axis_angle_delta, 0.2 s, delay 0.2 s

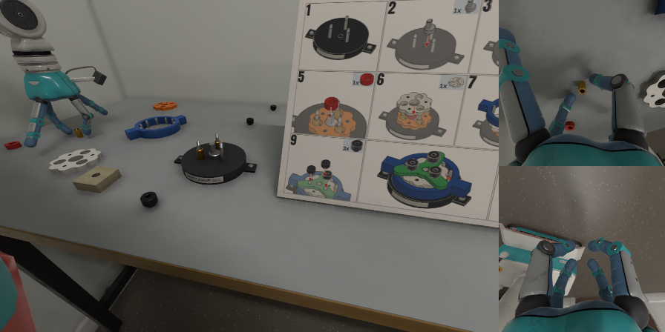R -155 -412 451, -1 0 -100, -89 45 1, 30, tips 0 -22 123, 21 0 123, 0 22 123, -21 0 123. L 254 628 840, -1 0 -100, 49 -87 0, 33, tips 0 24 123, 96 0 108, 0 -23 123, -96 0 109. Base. Head 34 34. Camera 149 50 1016, 68 47 -57, 56 -83 0

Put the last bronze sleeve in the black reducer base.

right position: 0.0 0.0 0.0; rotation: 0.02 1.00 -0.01 0.1; thumb: 0.0 0.0 0.0; index: 0.0 0.0 0.0; middle: 0.0 0.0 0.1; ring: 0.0 0.0 0.0
left position: 0.0 0.0 0.0; gripper: 2.2; thumb: 0.0 -0.5 0.0; index: -0.1 0.0 0.0; middle: 0.0 0.6 0.0; ring: -0.1 0.0 0.0
base: 0.0 0.0 0.0
head: -0.1 0.0
